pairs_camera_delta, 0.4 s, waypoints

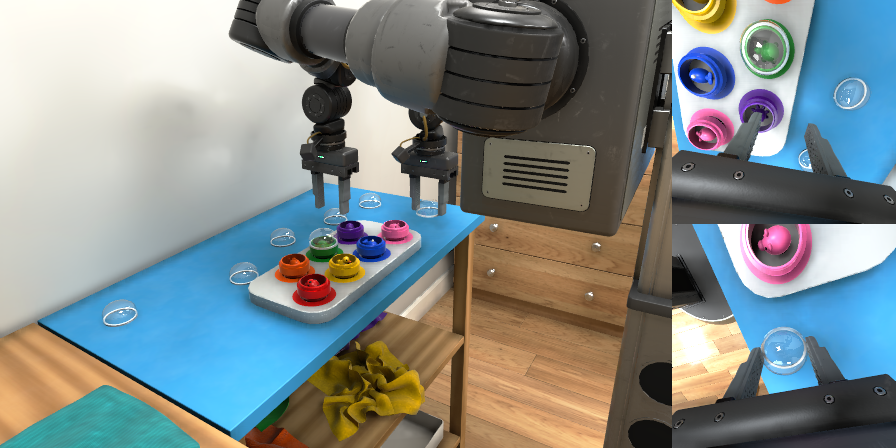R 200 -38 1142, 5 92 38, -78 -20 60, 53. L -9 -40 1085, 4 92 38, -77 -22 60, 54. Base. Camera 475, -6 -92 -39

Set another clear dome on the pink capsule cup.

R: position x=-66 y=-9 z=-67 rotation rx=+2.7 ry=+40.1 rz=+16.3 grip=-2 | L: position x=-86 y=+13 z=+36 rotation rx=+1.0 ry=+38.4 rz=+19.2 grip=+16 | base forward=+0 left=+0 turn_left=-0.1
